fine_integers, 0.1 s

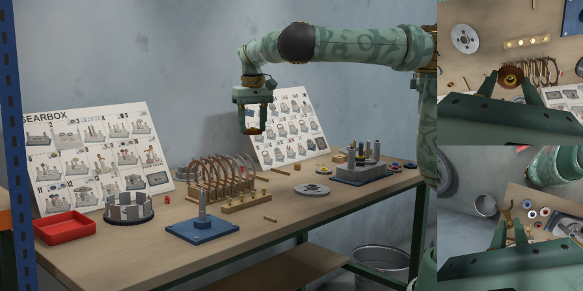R 347 -367 204, -1 0 -100, -47 88 0, 17. L 500 370 209, 0 -1 -100, 38 92 -1, 52. Base. Camera -457 1378 466, 72 -66 -22, -67 -74 0
34663,-36651,20415,7538,-30410,-33,1698,50048,37046,20863,-6154,-30768,97,5230,0,0,0

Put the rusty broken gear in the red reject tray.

34669,-36673,20410,7537,-30402,-30,30,51702,42865,20853,-3219,-31222,-60,4231,3,0,1
